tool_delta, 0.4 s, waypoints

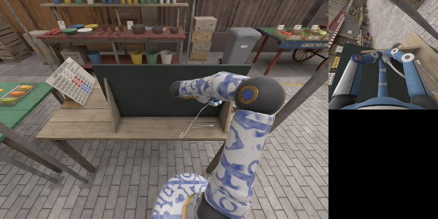R 296 434 512, 92 34 18, -34 94 0, 12, tips 0 -11 145, 13 5 146, -15 6 146. Base. Head 0 46. Camera 773, 0 72 70, 100 0 0

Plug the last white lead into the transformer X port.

R485422459513488497488t500500500i494499498m506499498 B500500500 E499500
